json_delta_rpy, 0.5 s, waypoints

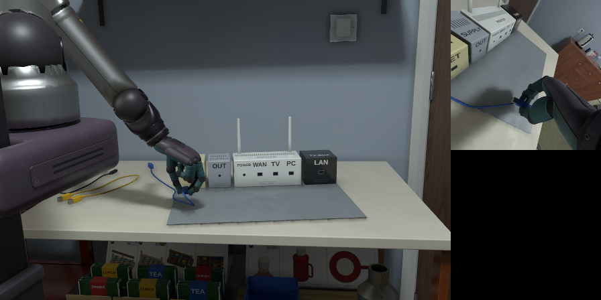R 442 -68 65, 3 4 -100, 31 -95 -3, 9, tips 14 35 124, 24 59 125, 7 60 125, -10 43 56, -22 42 51. Base. Camera -450 -489 386, 92 32 -23, 33 -94 -3

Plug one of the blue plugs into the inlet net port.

{"arm": {"position": {"x": -3.1, "y": -1.7, "z": 2.7}, "rotation": {"roll": -0.1, "pitch": 0.4, "yaw": -2.2}, "grip": 0.00, "thumb": {"thumb_x": 3.4, "thumb_y": 26.3, "thumb_z": -11.0}, "index": {"index_x": -2.7, "index_y": -15.0, "index_z": -6.0}, "middle": {"middle_x": -1.1, "middle_y": -13.0, "middle_z": -6.1}, "ring": {"ring_x": -0.1, "ring_y": 0.3, "ring_z": -0.1}, "little": {"little_x": 0.6, "little_y": -0.4, "little_z": 0.3}}}
